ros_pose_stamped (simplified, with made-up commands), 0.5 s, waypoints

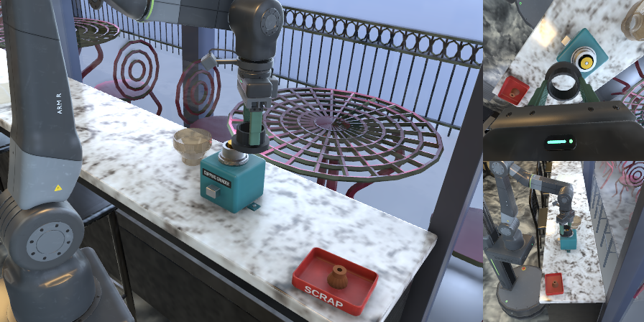R 478 -29 194, 0 -1 -100, 43 90 -1, 58. Camera -8 -663 574, 52 70 -49, 82 -57 4
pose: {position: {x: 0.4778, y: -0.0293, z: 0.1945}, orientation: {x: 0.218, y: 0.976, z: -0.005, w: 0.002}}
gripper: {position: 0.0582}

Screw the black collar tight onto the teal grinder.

pose: {position: {x: 0.4787, y: 0.0311, z: 0.1797}, orientation: {x: 0.030, y: 1.000, z: 0.000, w: -0.001}}
gripper: {position: 0.0483}
